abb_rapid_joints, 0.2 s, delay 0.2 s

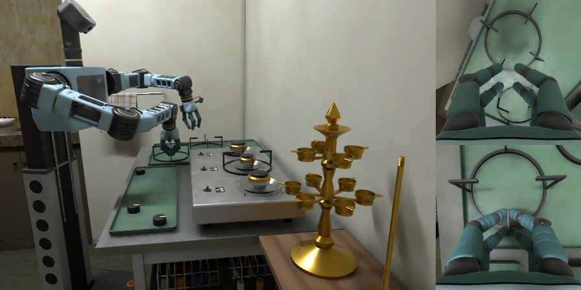R joints 66 -4 -85 81 -105 69 -113, 351 204 914, -12 41 -91, 96 27 -1, 0, tips 18 -8 131, 19 7 131, -19 8 131, -19 -7 131. L joints 92 90 -95 121 -105 84 -12, 412 413 990, 16 16 -97, 71 -70 0, 17, tips 19 17 131, 19 -17 132, -19 -16 131, -19 16 131. Torso joints 735. Base. Camera 789 -1161 1302, -15 96 -25, 99 15 -2
T_ROB_R: MoveAbsJ [65.6,-4.3,-85.2,81.3,-105.3,69.3,-112.9], vmax, fine, tool0;
T_ROB_R: g_MoveTo 0.0;
T_ROB_R: Set_thumb [18.5,-7.6,130.7];
T_ROB_R: Set_index [18.6,7.0,130.9];
T_ROB_R: Set_middle [-18.6,8.0,130.9];
T_ROB_R: Set_ring [-18.6,-6.7,131.4];
T_ROB_L: MoveAbsJ [91.5,89.6,-94.7,121.0,-104.6,84.3,-11.9], vmax, fine, tool0;
T_ROB_L: g_MoveTo 17.4;
T_ROB_L: Set_thumb [18.9,16.8,131.0];
T_ROB_L: Set_index [18.6,-16.9,131.6];
T_ROB_L: Set_middle [-18.6,-16.0,130.7];
T_ROB_L: Set_ring [-18.6,16.0,130.9];
Set_torso [734.8];
Set_base [0.0,0.0,0.0];

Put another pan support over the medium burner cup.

T_ROB_R: MoveAbsJ [68.5,-3.1,-82.6,84.2,-103.1,72.4,-111.7], vmax, fine, tool0;
T_ROB_R: g_MoveTo 0.1;
T_ROB_R: Set_thumb [18.5,12.2,119.8];
T_ROB_R: Set_index [18.6,-21.4,111.5];
T_ROB_R: Set_middle [-18.6,-21.8,111.1];
T_ROB_R: Set_ring [-18.6,22.8,111.1];
T_ROB_L: MoveAbsJ [86.5,102.2,-97.5,129.9,-115.4,66.2,-36.8], vmax, fine, tool0;
T_ROB_L: Set_thumb [18.9,16.4,131.1];
T_ROB_L: Set_index [18.6,-17.0,131.6];
T_ROB_L: Set_middle [-18.6,-16.7,130.8];
T_ROB_L: Set_ring [-18.6,16.9,130.9];
